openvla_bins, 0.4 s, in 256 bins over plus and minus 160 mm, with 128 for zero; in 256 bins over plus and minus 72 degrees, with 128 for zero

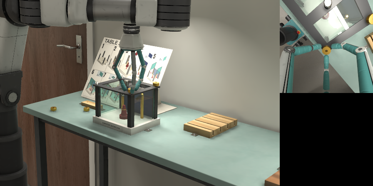R -32 -16 1685, -1 96 28, 95 10 -30, 32, tips 0 -22 200, 19 11 199, -19 11 200. Base. Camera 637, 1 -96 -28

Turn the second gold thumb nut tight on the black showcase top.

128 128 128 129 42 103 45 128 128 128 128 128 128 128 128 128 128 128 128
